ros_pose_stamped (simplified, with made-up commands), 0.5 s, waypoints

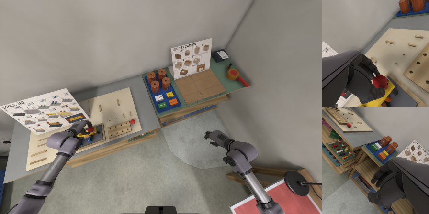R 310 -319 187, 0 0 -100, 82 57 0, 22, tips 15 29 124, 22 66 126, 5 65 125, -11 40 66, -27 38 60. L 391 510 161, 0 1 -100, -100 -6 0, 30, tips 17 -22 124, 22 -68 125, 5 -66 125, -12 -43 55, -28 -40 51. Base. Head 0 66. Camera 220 0 928, 41 0 -91, 0 -100 0
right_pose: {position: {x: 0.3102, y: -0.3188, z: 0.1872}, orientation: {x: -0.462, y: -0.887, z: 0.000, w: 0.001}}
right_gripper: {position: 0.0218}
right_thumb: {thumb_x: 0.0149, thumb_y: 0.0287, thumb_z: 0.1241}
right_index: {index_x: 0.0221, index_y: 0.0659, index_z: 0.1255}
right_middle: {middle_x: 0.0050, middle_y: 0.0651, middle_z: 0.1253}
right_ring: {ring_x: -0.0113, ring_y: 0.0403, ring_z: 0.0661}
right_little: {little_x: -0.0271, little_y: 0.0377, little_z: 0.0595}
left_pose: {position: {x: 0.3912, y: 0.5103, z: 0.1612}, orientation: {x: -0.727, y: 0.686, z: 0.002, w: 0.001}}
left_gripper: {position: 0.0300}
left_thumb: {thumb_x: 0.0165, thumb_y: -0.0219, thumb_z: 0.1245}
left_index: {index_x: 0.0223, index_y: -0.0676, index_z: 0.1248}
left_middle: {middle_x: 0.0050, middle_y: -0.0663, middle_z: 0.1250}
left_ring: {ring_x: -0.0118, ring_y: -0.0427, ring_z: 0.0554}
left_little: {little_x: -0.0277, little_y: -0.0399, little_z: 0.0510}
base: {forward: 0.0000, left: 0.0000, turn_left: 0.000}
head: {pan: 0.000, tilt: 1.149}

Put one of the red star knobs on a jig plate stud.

right_pose: {position: {x: 0.3099, y: -0.3195, z: 0.1876}, orientation: {x: -0.462, y: -0.887, z: 0.001, w: 0.000}}
right_gripper: {position: 0.0214}
right_thumb: {thumb_x: 0.0150, thumb_y: 0.0294, thumb_z: 0.1241}
right_index: {index_x: 0.0226, index_y: 0.0667, index_z: 0.1253}
right_middle: {middle_x: 0.0050, middle_y: 0.0650, middle_z: 0.1251}
right_ring: {ring_x: -0.0114, ring_y: 0.0403, ring_z: 0.0658}
right_little: {little_x: -0.0273, little_y: 0.0375, little_z: 0.0589}
left_pose: {position: {x: 0.3889, y: 0.5107, z: 0.1568}, orientation: {x: -0.385, y: 0.923, z: 0.003, w: 0.001}}
left_gripper: {position: 0.0154}
left_thumb: {thumb_x: 0.0197, thumb_y: -0.0582, thumb_z: 0.1115}
left_index: {index_x: 0.0209, index_y: -0.0501, index_z: 0.1197}
left_middle: {middle_x: 0.0050, middle_y: -0.0524, middle_z: 0.1197}
left_ring: {ring_x: -0.0116, ring_y: -0.0424, ring_z: 0.0558}
left_little: {little_x: -0.0275, little_y: -0.0400, little_z: 0.0510}
base: {forward: 0.0001, left: 0.0001, turn_left: 0.000}
